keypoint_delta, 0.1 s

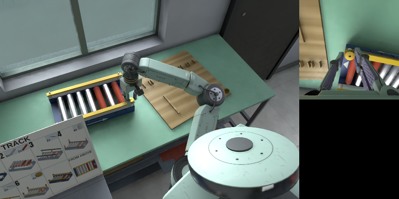R -36 979 700, 0 100 0, -81 0 -58, 31. Base. Camera 1083, 4 81 58, 100 -5 0

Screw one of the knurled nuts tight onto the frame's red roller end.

R500501500477500499523500501 B500500500
